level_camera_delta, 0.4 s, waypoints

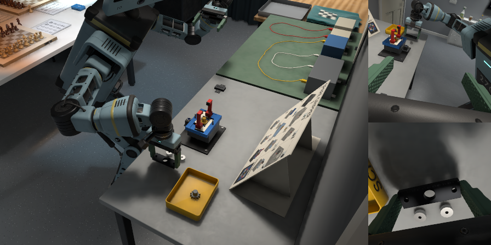R -64 828 752, 2 100 -1, -86 2 50, 92. L 102 609 1364, -43 21 -88, -90 -4 44, 110. Base. Camera 870, 0 66 75, 100 0 0

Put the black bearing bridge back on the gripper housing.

R564378580478500476488 L500500500 B500500500
